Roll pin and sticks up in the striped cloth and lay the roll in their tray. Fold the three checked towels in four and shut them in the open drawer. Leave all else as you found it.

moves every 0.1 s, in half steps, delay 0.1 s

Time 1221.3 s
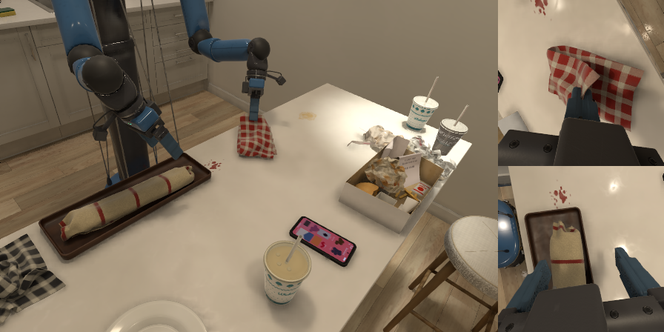C538 R457623416544588519571479432094e393595471 L514643491500585448501552585003e459609577

L499530524492500498500
L499530522494500500500
L501528518494500500500
L501526516494500500500
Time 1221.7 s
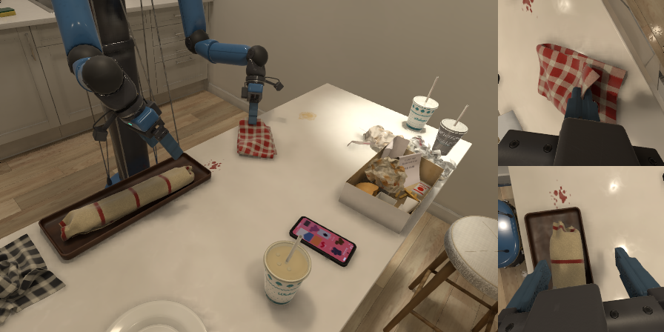C538 R457623416544588519571479432094e393595471 L514651497500581442501558581003e455611584

L501522512494500500500
L498516506
hold
L500500502
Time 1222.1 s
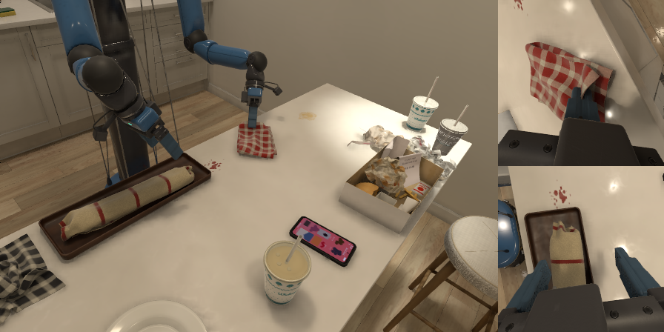C538 R457624416544588519571479432094e393595471 L514655499500580439501561580003e453611586

hold
hold
L498502506
L499504512498500500517
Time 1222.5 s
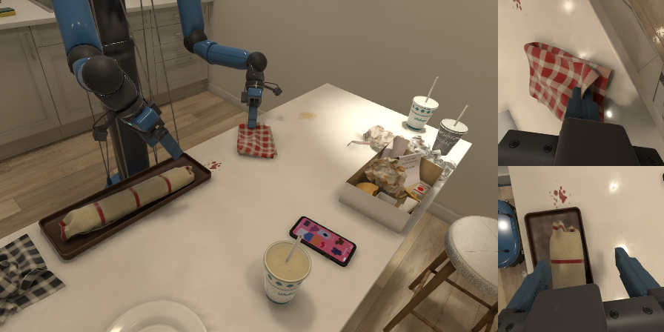C538 R457624416544588519571479432094e393595471 L514655499500580440501560580003e453611586

hold
hold
hold
L500500500
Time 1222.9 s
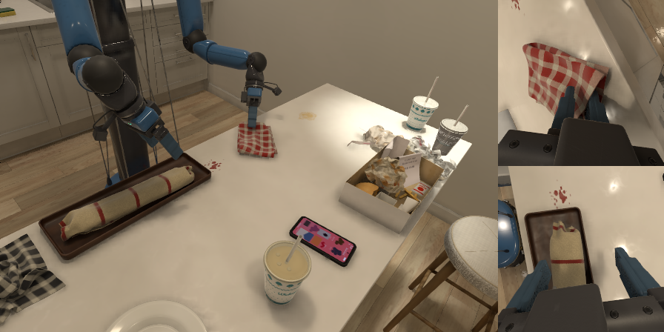C538 R457624416544588519571479432094e393595471 L514656500500579439501561579020e452612587

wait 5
L498500508506500500500
L499500516510500499500
L499500524514500499500
L500500532520500499500
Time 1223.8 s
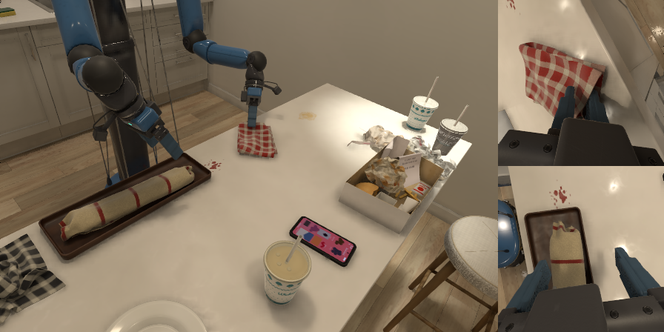C538 R457624416544588519571479432094e393595471 L514656502500581442501558581020e452612587

L500496538524500501500
L500488540524500501500
L502468532520500499500
L501452520516498501540
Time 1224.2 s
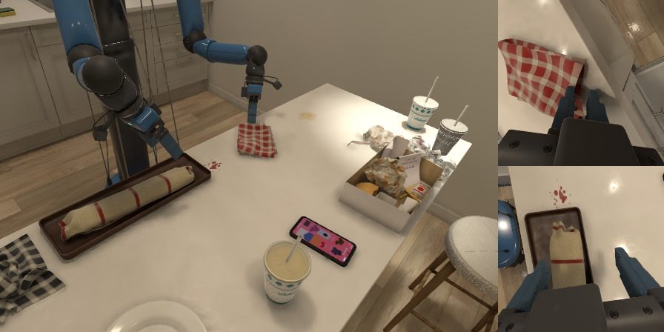C538 R457624416544588519571479432094e393595471 L514654511500591458501542591020e453611586

L500448508512492503500
L500452500510486505500
L500456492508478508500
L499462484505472510500
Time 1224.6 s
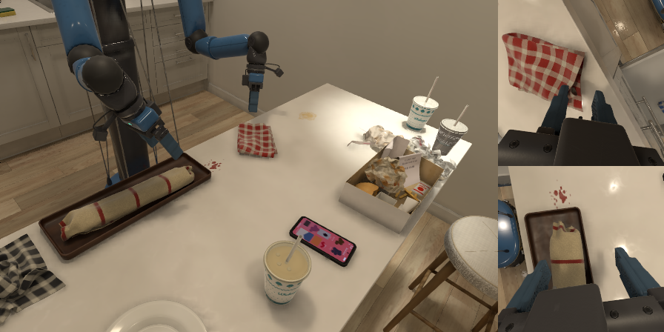C538 R457624416544588519571479432094e393595471 L514643512501594466492534594050e456610582

L497468476505472510500
L497472474505472510500
L498476470505470510500
L498480470505470512534
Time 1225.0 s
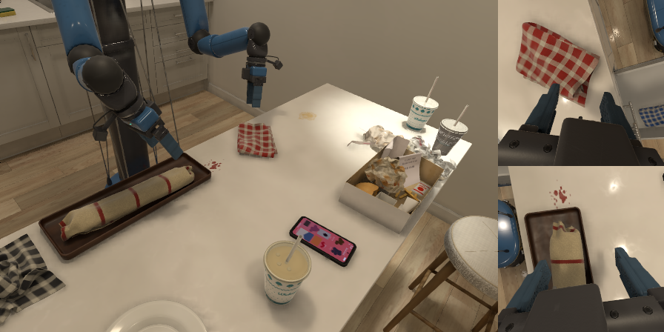C538 R457624416544588519571479432094e393595471 L514636507501595469469530590060e460608577

L498484470503470510500
L499488474502470508500
L499492476502470506500
L501492476500470504500
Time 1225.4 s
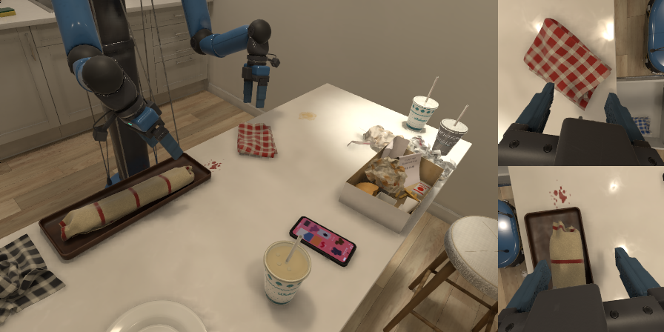C538 R457624416544588519571479432094e393595471 L513633501501596472447524581089e463606572

L501494476500468504500
L501494478502468504500
L503492476502470504500
L503494476500470502500
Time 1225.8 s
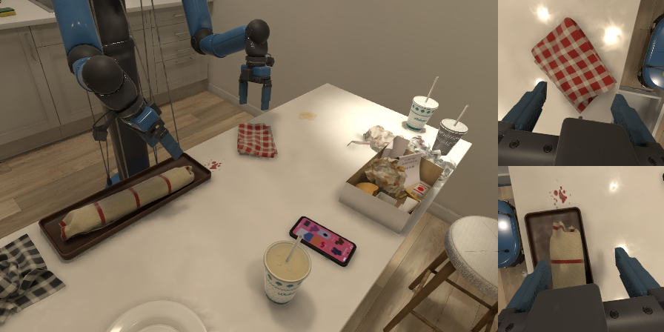C538 R457624416544588519571479432094e393595471 L514632496505596474428522566094e464605567

L501496476500468502500
L501496476500468504500
L501496478500470504500
L503498478502470504500
